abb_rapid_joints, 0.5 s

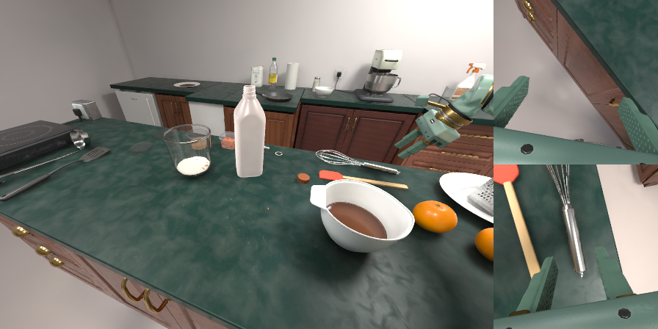R joints 131 77 -112 48 -99 102 -113, 493 -670 155, 39 20 -90, 74 -64 18, 44. L joints 88 84 -38 126 130 -121 -97, 443 391 255, 54 2 -84, 3 -100 0, 102. Torso joints 246. Base. Head -19 34. Camera 189 -29 438, 78 -27 -56, -33 -94 0
T_ROB_R: MoveAbsJ [130.8,77.4,-112.4,47.7,-99.1,101.7,-113.3], vmax, fine, tool0;
T_ROB_R: g_MoveTo 43.9;
T_ROB_L: MoveAbsJ [87.6,83.6,-37.8,126.2,130.1,-121.0,-96.9], vmax, fine, tool0;
T_ROB_L: g_MoveTo 102.3;
Set_torso [245.6];
Set_base [0.0,0.0,0.0];
Set_head [-19.4,34.3];

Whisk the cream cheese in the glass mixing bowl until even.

T_ROB_R: MoveAbsJ [120.0,78.0,-111.3,51.6,-90.7,88.4,-106.8], vmax, fine, tool0;
Set_head [-19.3,34.3];
